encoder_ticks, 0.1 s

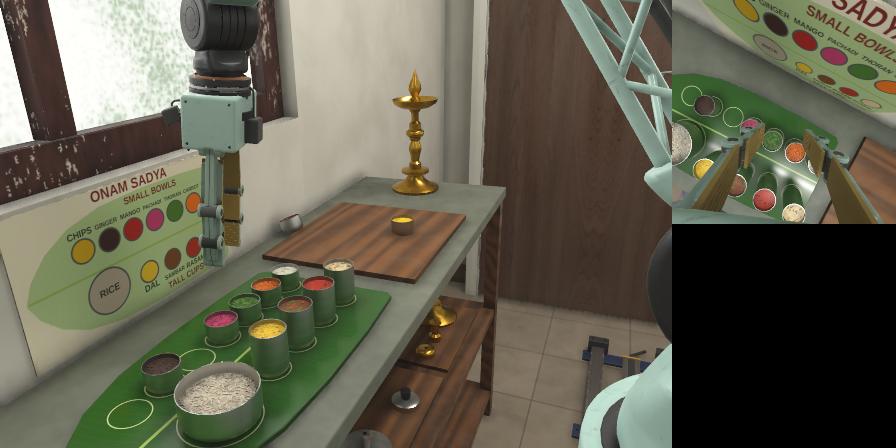R joints 17 28 116 8 31 -44, 697 -182 138, 11 4 -99, 34 -94 0, 74. Torso joints 27. Base. Camera 147 457 456, 44 -83 -34, -89 -45 -5
2244,2368,3365,2136,2401,1550,74,27,0,0,2048

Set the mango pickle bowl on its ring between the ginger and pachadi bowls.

2291,2380,3342,2146,2389,1533,74,27,0,0,2048
